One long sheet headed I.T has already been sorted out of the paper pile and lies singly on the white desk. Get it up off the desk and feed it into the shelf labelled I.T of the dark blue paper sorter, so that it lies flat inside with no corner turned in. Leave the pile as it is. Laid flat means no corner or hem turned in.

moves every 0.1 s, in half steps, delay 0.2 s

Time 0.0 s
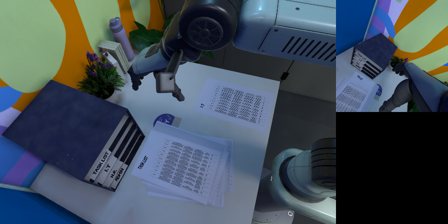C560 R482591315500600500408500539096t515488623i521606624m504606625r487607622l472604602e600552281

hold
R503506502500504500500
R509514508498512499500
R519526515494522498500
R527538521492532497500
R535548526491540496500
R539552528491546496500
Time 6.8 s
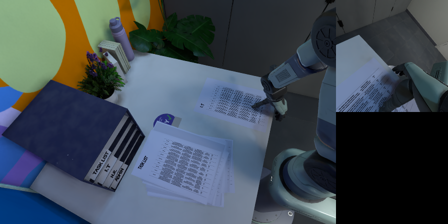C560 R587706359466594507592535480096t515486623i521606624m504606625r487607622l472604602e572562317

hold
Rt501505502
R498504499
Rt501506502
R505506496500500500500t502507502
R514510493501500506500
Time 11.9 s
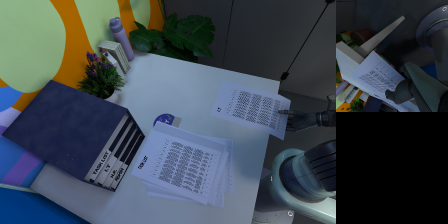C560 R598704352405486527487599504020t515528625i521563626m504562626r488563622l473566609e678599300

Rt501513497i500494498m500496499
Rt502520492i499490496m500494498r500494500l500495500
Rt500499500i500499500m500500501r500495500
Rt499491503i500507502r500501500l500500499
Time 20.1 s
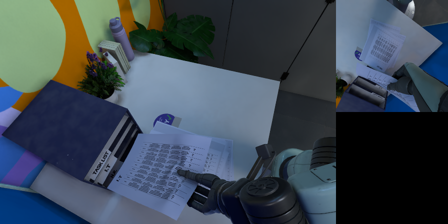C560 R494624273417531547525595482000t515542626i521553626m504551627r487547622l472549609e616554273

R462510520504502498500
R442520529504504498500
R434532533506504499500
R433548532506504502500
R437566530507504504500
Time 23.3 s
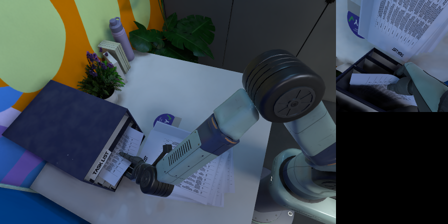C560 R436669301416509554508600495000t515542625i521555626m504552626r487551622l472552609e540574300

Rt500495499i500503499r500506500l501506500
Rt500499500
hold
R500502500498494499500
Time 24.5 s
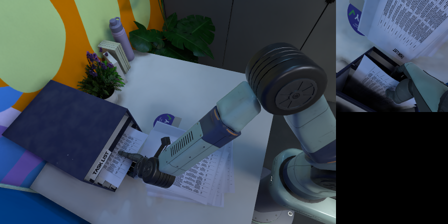C560 R434672301411514543512599494022t515528624i521566626m504565625r487566622l473568609e541574303

R445506528
R442504529
R442502529
R446502526t501503499
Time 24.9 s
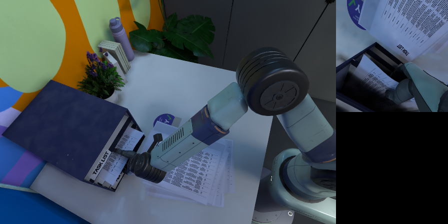C560 R427673305411514543513599494024t515526625i521566626m504565625r487566622l473568609e537578306

R452500525t501504499
R466500518t501505499
hold
Rt500505499
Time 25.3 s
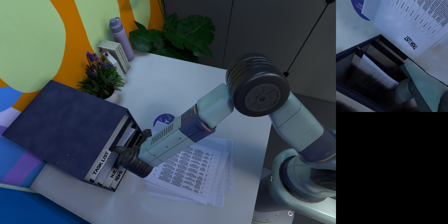C560 R418674310411514543513599494025t515526625i521566626m504565625r487566622l473568609e533583308

Rt500506499
hold
hold
R501498498t500494500i500511500m500511501r500511500l500511500
R501492498t500487500i500515500m500515501r500515500l500513500
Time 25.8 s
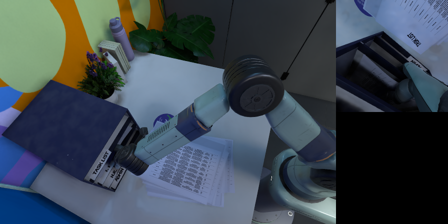C560 R416673311411514543512599494024t515527624i521566626m504565625r487566622l473568609e532584309

R500486500t500485499m500513500r500512500l500512499
R501484498t500490500m500509500r500506500l500506499
R512488493t500496500m500506499
R523492487m500502500
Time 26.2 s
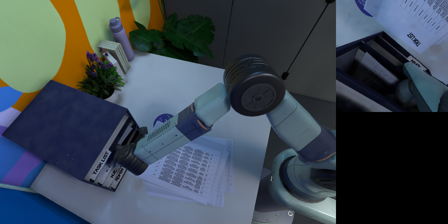C560 R416672311411514543513599494050t515515624i521580626m504579626r487579622l473581609e532584309

R530498484t500501500m500499500
R530500484
R521500490
hold
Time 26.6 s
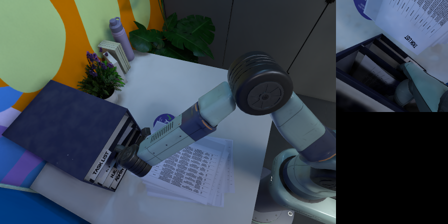C560 R419671309411514543513599494053t515513624i521580626m504581625r487580622l473582609e534581308

R504500498
hold
hold
hold
R513500509t500512500i500488500m500488500r500488500l500487500
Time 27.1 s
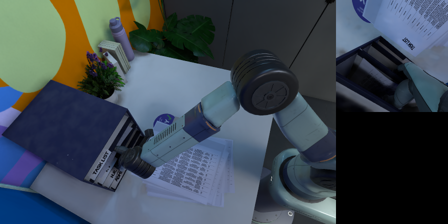C560 R421671308411514543513599494052t515513624i521580626m504580625r487580622l473582609e536580307

R525500517
R531504518t500511500i500487500m500487500r500488499l500488500
R526508515t500503500m500494500
R518514510t500503500r500497500
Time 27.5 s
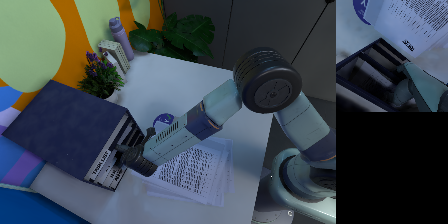C560 R424671310411514543513599494032t515523624i521570626m504570626r487570622l472571609e537579307

R510514507t500503500
R498514506t500502499i500496499m500498499r500492500l500493500
R487510508t501507498i500493498m500496499l500492500
R476506510t500501500i500501500m500499500r500501500l500501500
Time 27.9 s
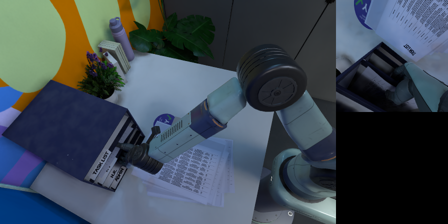C560 R426673311411514543513599494024t515527624i521565626m504566626r487566622l472568609e538578308

R472504513i500503500m500501500
R479504510t500502501
hold
Rt500505500
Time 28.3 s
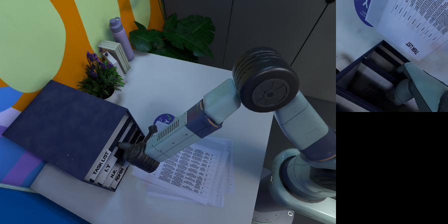C560 R423674313411514543512599494024t515525625i521564625m504565625r487564622l472567609e536580308

Rt501505499
Rt501506499
hold
R500500500t501494499i500512500m500512500r500511500l500512500
R500496500t501488499i500515500m500515500r500515500l500515500
R500488500t501486498m500512500
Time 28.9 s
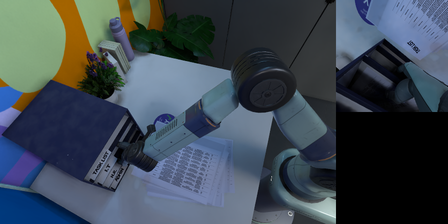C560 R422674313411514543512599494024t515526625i521565625m504565625r487565622l472568609e536580309

R503486499t500491499i500506500m500512500
R511486495t499497500m500510500
R527490489m500507500
R546494478m500501500
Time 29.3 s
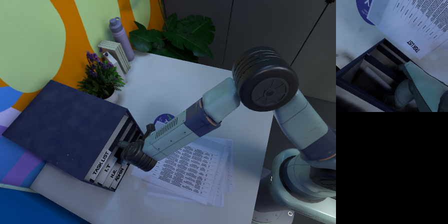C560 R422672313411514543513599494052t516513623i521580625m504580625r487580622l472582609e536580309

R567496468m500497500
R583498459
R592500456
R596498454e549458477
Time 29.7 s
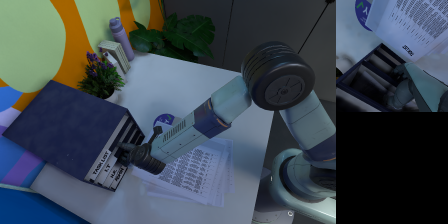C560 R430671309411514543513599494053t515513624i521580625m504582625r487580622l472582609e540576307

R599494453
R599490453
R595484455
R583482459
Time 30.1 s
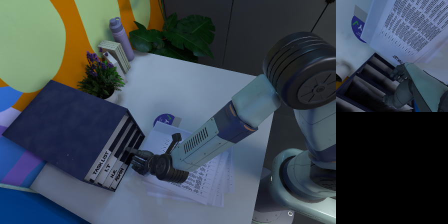C560 R446670302411514543512599494052t515513624i521580625m504581625r487580622l472582609e548568303

R567484468
R545490480
R524494490
hold
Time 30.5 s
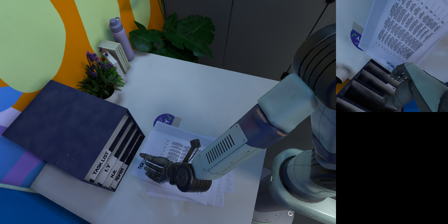C560 R460668295411514542512599494052t515513624i521580625m504581625r487580622l472582609e558562298

hold
R500500500
hold
hold
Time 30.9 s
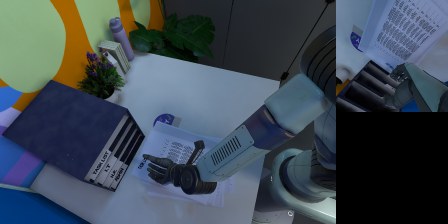C560 R462667295411514543513599494052t515513624i521580625m504581625r487580622l472582609e560561297

hold
hold
hold
hold
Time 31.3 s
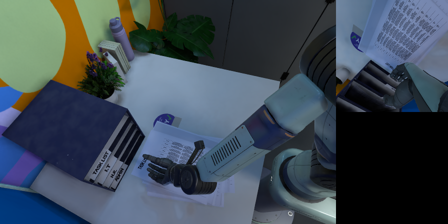C560 R461667295411514543513599494052t515513624i521580625m504581625r487580622l472582609e560561297

hold
hold
hold
hold
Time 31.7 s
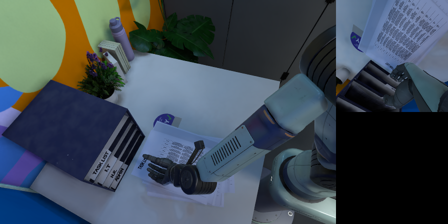C560 R461667295411514543513599494052t515513624i521580625m504581625r487580622l472582609e560561297

done
